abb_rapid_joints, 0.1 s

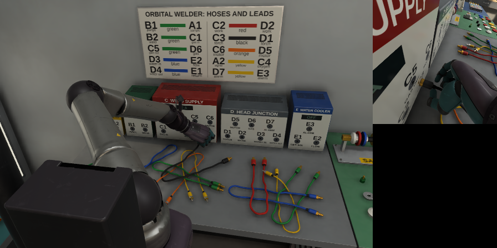R joints -41 75 -54 82 16 28 110, 679 -35 33, 43 0 -90, -1 -100 0, 8, tips 18 30 107, 18 64 108, 7 43 73, -10 40 65, -22 39 58. Torso joints 692. Base. Camera -347 -221 761, 83 20 -53, 21 -98 -5
MoveAbsJ [-40.9,74.8,-53.6,81.7,15.9,28.1,109.6], vmax, fine, tool0;
g_MoveTo 8.4;
Set_thumb [17.6,30.0,107.2];
Set_index [17.7,63.5,107.7];
Set_middle [6.6,43.3,73.2];
Set_ring [-9.8,40.3,64.9];
Set_little [-21.7,39.4,57.7];
Set_torso [692.2];
Set_base [0.0,0.0,0.0];

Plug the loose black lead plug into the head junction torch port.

MoveAbsJ [-41.1,74.7,-53.6,81.8,15.9,28.1,109.6], vmax, fine, tool0;
g_MoveTo 7.3;
Set_thumb [17.6,31.1,106.2];
Set_index [17.2,63.2,107.6];
Set_middle [6.5,43.6,73.7];
Set_ring [-9.9,40.3,65.7];
Set_little [-20.7,39.4,60.0];
Set_base [0.1,0.0,0.0];
